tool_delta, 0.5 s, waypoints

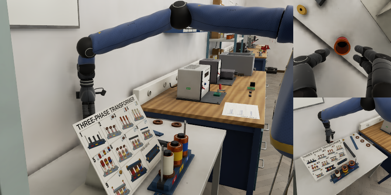R -265 434 1151, 0 100 0, 27 0 -96, 68, tips 0 -46 176, 15 45 178, -15 45 178. Base. Camera 551, 0 26 97, 100 -1 0

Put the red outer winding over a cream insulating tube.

R499499559500500500501t500500500i500501500m500500500 B500500500
